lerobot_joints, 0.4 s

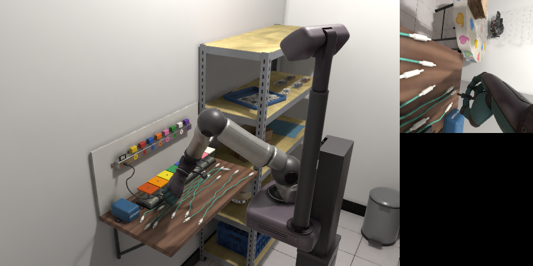R joints -39 54 -46 107 -83 -81 -26, 514 178 957, 58 37 -73, -63 77 -11, 0, tips 17 37 106, 19 58 107, 7 45 62, -10 43 55, -22 42 50. Torso joints 760. Base. Camera -328 1153 1854, 51 -76 -41, -83 -56 0
{"j1.pos": -38.6, "j2.pos": 54.4, "j3.pos": -46.2, "j4.pos": 107.2, "j5.pos": -83.4, "j6.pos": -80.8, "j7.pos": -26.3, "grip.pos": 0, "thumb_x.pos": 17.5, "thumb_y.pos": 36.8, "thumb_z.pos": 105.6, "index_x.pos": 19.1, "index_y.pos": 58.2, "index_z.pos": 106.8, "middle_x.pos": 6.7, "middle_y.pos": 44.8, "middle_z.pos": 62.2, "ring_x.pos": -9.9, "ring_y.pos": 43.2, "ring_z.pos": 55.4, "little_x.pos": -22.1, "little_y.pos": 42.2, "little_z.pos": 50.5, "t1.pos": 760.2, "forward.pos": 0.0, "left.pos": 0.0, "turn_left.pos": 0.0}

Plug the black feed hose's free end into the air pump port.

{"j1.pos": -38.3, "j2.pos": 54.6, "j3.pos": -39.0, "j4.pos": 108.9, "j5.pos": -58.6, "j6.pos": -74.8, "j7.pos": -28.6, "grip.pos": 0, "thumb_x.pos": 19.2, "thumb_y.pos": 51.6, "thumb_z.pos": 97.1, "index_x.pos": 20.6, "index_y.pos": 45.0, "index_z.pos": 99.2, "middle_x.pos": 6.7, "middle_y.pos": 44.8, "middle_z.pos": 62.3, "ring_x.pos": -10.2, "ring_y.pos": 43.2, "ring_z.pos": 55.8, "little_x.pos": -21.4, "little_y.pos": 41.3, "little_z.pos": 51.4, "t1.pos": 760.4, "forward.pos": -0.1, "left.pos": 0.0, "turn_left.pos": 0.0}
